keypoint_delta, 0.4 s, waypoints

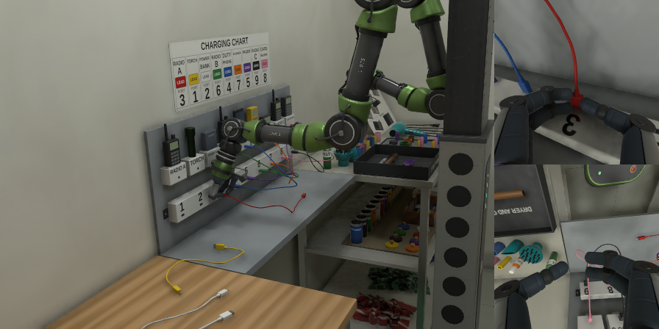R 389 426 1971, -20 97 11, -49 0 -87, 21, tips 0 -19 130, 12 19 130, -12 18 130. L -113 546 1574, -10 89 44, -56 32 -77, 9, tips 0 13 128, 12 -14 130, -12 -12 131. Base. Camera 646, -2 27 96, 100 6 0

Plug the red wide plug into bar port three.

R499500500499500497503500505t500500500i500500500m500500500 L502501500504497507495503493t500487493i500516488m500515490 B500500500
